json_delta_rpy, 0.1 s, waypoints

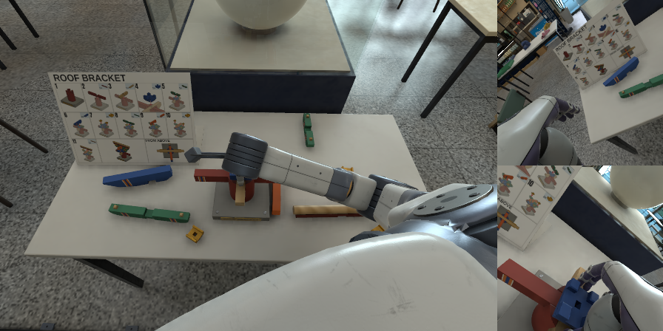R 454 -193 892, 0 0 -100, 87 -50 0, 66, tips 15 7 124, 24 87 125, 7 88 125, -10 42 57, -22 41 52. L 429 350 1044, 0 0 -100, -94 34 0, 96, tips 15 12 123, 21 -106 124, 4 -106 125, -13 -107 122, -28 -104 102. Base. Camera 114 -34 1436, 51 -27 -82, -47 -88 0

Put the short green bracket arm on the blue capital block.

{"right": {"position": {"x": 0.1, "y": 0.0, "z": 0.1}, "rotation": {"roll": -0.4, "pitch": 0.2, "yaw": 0.0}, "grip": 0.71, "thumb": {"thumb_x": 0.0, "thumb_y": -1.5, "thumb_z": 0.0}, "index": {"index_x": 0.0, "index_y": 1.9, "index_z": -0.1}, "middle": {"middle_x": 0.0, "middle_y": 1.7, "middle_z": -0.1}, "ring": {"ring_x": -0.1, "ring_y": -1.3, "ring_z": 5.0}, "little": {"little_x": 1.0, "little_y": -1.5, "little_z": 4.3}}, "left": {"position": {"x": -0.3, "y": 0.2, "z": 0.1}}, "base": {"forward": 0.4, "left": 0.5, "turn_left": 0.0}}
